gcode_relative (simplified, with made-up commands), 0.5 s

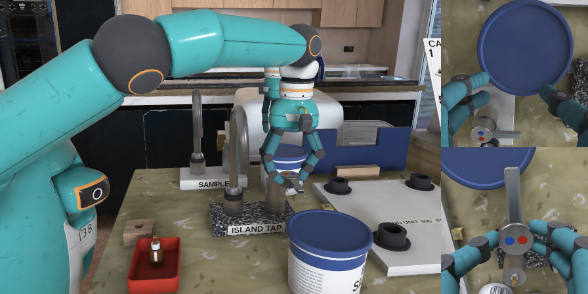R 554 -106 1152, -1 0 -100, -100 1 1, 29, tips 0 -23 145, 12 23 146, -12 23 146. L 603 211 1156, 0 0 -100, -2 -100 0, 53, tips 0 36 145, 12 -35 147, -12 -35 146. Base. Camera 357 -698 1395, 10 95 -30, 99 -11 0

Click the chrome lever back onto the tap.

T1 G91 G1 X6.4 Y102.9 Z-5.4 A0.0 B0.0 C0.0 S14.7
T2 G91 G1 X0.0 Y0.0 Z0.0 A0.0 B0.0 C0.0 S53.7
